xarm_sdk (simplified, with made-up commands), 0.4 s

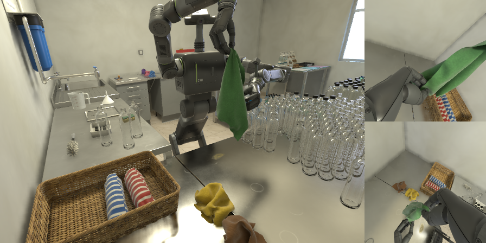R 512 -161 570, 18 36 -91, 12 -93 -35, 0, tips 14 47 122, 17 57 126, 4 53 124, -13 50 122, -27 52 109. L 502 -111 366, -12 -94 -32, -98 7 18, 0, tips 15 -46 122, 22 -55 125, 4 -53 124, -13 -50 122, -28 -52 110. Base. Camera 1114 -633 604, -85 37 -38, 42 91 -4
right.set_servo_cartesian([512.3, -160.8, 570.2, -159.3, -12.3, 2.9])
right.set_gripper_position(0)
right.move_thumb(14.3, 47.4, 121.6)
right.move_index(17.4, 57.5, 125.7)
right.move_middle(3.6, 52.8, 124.2)
right.move_ring(-12.6, 50.1, 121.9)
right.move_little(-27.1, 51.8, 109.5)
left.set_servo_cartesian([502.1, -111.1, 365.6, 150.8, -68.8, -66.4])
left.set_gripper_position(0)
left.move_thumb(15.4, -46.2, 121.6)
left.move_index(22.1, -55.3, 125.1)
left.move_middle(3.9, -53.1, 124.4)
left.move_ring(-12.5, -49.7, 121.8)
left.move_little(-27.7, -51.7, 109.5)
base.move(0.0, 0.0, 0.0)

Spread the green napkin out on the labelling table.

right.set_servo_cartesian([511.4, -175.4, 559.2, -161.3, -13.7, 11.9])
right.move_thumb(18.8, 68.0, 110.4)
right.move_index(19.4, 38.2, 117.7)
right.move_middle(4.7, 47.8, 121.3)
right.move_ring(-12.6, 50.9, 121.9)
right.move_little(-27.2, 51.7, 109.5)
left.set_servo_cartesian([504.4, -84.0, 384.9, 167.5, -63.7, -91.3])
left.move_thumb(18.2, -67.6, 110.6)
left.move_index(20.0, -39.3, 118.1)
left.move_middle(4.6, -47.1, 121.2)
left.move_ring(-12.6, -49.6, 121.8)
left.move_little(-27.6, -52.5, 109.5)
base.move(0.3, 0.0, 0.0)
